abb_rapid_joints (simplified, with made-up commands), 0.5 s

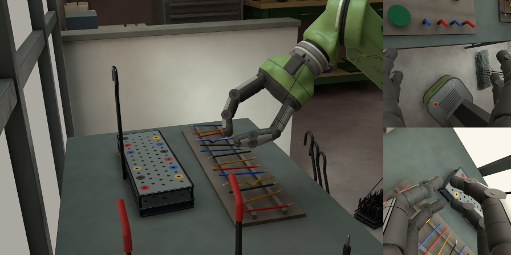R joints 19 -14 53 88 23 -91 71, 600 -394 138, 70 -31 -64, 19 -78 59, 8, tips 18 -12 147, 18 12 147, -18 12 146, -18 -12 146. L joints -2 37 2 91 154 154 -166, 601 38 140, 11 -58 -81, -59 -69 41, 126, tips 18 74 147, 18 -74 147, -18 -74 147, -18 74 147. Torso joints 672. Base. Camera 1078 -1 394, -65 -67 -37, -71 70 -3
T_ROB_R: MoveAbsJ [19.1,-13.7,52.6,87.7,23.1,-90.8,70.7], v10, fine, tool0;
T_ROB_R: g_MoveTo 7.7;
T_ROB_R: Set_thumb [18.4,-12.1,146.5];
T_ROB_R: Set_index [18.4,11.5,146.6];
T_ROB_R: Set_middle [-18.4,12.0,146.5];
T_ROB_R: Set_ring [-18.4,-12.0,146.5];
T_ROB_L: MoveAbsJ [-1.7,36.7,2.3,91.3,154.3,153.7,-165.6], v10, fine, tool0;
T_ROB_L: g_MoveTo 126.1;
T_ROB_L: Set_thumb [18.4,74.0,146.6];
T_ROB_L: Set_index [18.4,-74.1,146.5];
T_ROB_L: Set_middle [-18.4,-74.1,146.5];
T_ROB_L: Set_ring [-18.4,74.1,146.5];
Set_torso [671.7];
Set_base [0.0,0.0,0.0];

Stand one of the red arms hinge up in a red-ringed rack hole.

T_ROB_R: MoveAbsJ [13.3,-15.7,49.2,91.6,16.4,-93.0,16.6], v80, fine, tool0;
T_ROB_R: Set_thumb [18.4,-12.3,146.6];
T_ROB_R: Set_index [18.4,11.8,146.7];
T_ROB_R: Set_middle [-18.4,12.3,146.6];
T_ROB_R: Set_ring [-18.4,-12.3,146.6];
Set_base [0.0,0.1,0.0];
